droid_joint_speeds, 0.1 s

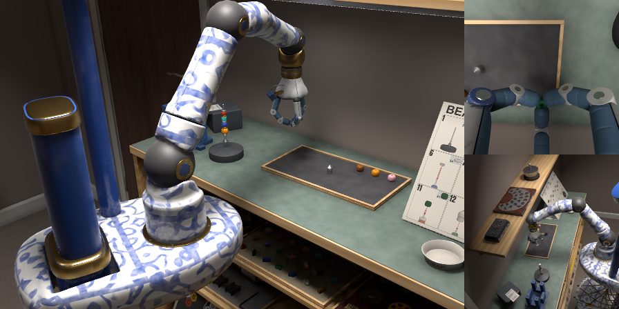R joints -19 31 12 85 -7 65 -48, 514 232 126, -1 0 -100, 17 98 0, 7, tips 0 -11 131, 10 5 132, -11 7 132. Torso joints 552. Base. Camera -231 -987 694, 37 83 -42, 90 -43 -5

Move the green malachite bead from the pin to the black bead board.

[0.33, 0.32, -0.07, -0.24, -0.02, -0.08, -0.40, 1.00, 0.000, 0.000, 0.000, 0.000, 0.000, 0.000, 0.000, 0.000, 0.000, 0.000, 0.000, 0.000, 0.00]
